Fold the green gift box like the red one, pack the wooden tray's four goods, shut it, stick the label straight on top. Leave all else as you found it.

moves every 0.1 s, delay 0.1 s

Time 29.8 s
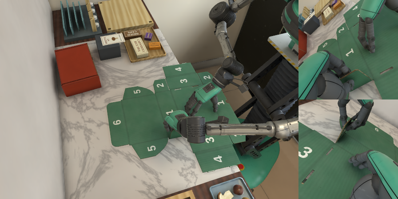C551 R558689383503598478405496468096t515488623i521606624m504607625r488607622l472604602e584641487 L531680353500600500531500405000t516455621i520443624m505442624r488441622l472444609e615620332

R498503502
R497503502502499496500 L499503497500498500500
R498503502501497496500t500498500m497497501 L501503496500497500500
R499504503501497497500t500497500 L503503496499496500500
R499504502501497497500m498497500 L503503497499496499500
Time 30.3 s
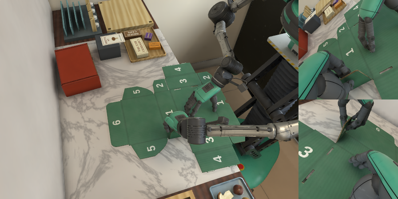C551 R558688383506598479406498465096t515490623i521606624m503607626r488607622l472604602e584640488 L531680352499600500533501406000t516455621i520444624m505442624r488440622l472444609e617620330

R499504502501497497500t500499500 L503503497500496499500
R499505502501498498500 L503503497500497500500
R500509502501499498500m500497501
R500513502m500498501
R501513502
